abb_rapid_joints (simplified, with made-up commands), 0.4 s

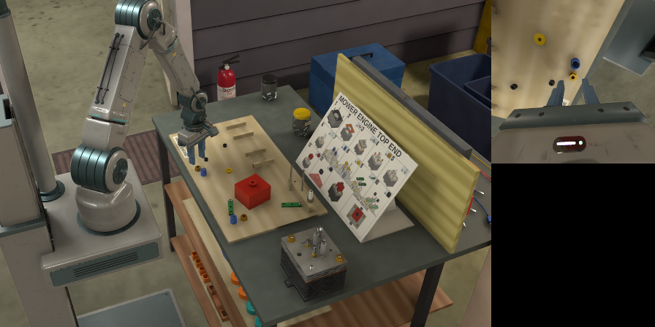R joints -48 37 -11 123 18 21 84, 384 259 775, 0 0 -100, -88 -48 0, 34. Torso joints 479. Base. Camera -26 -1170 1926, 29 73 -62, 93 -38 0
MoveAbsJ [-47.9,36.9,-11.0,123.0,18.2,21.4,83.5], v10, fine, tool0;
g_MoveTo 34.4;
Set_torso [478.9];
Set_base [0.0,0.0,0.0];

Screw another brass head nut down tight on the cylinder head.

MoveAbsJ [-46.1,41.3,-8.7,122.3,19.3,17.5,81.9], v80, fine, tool0;
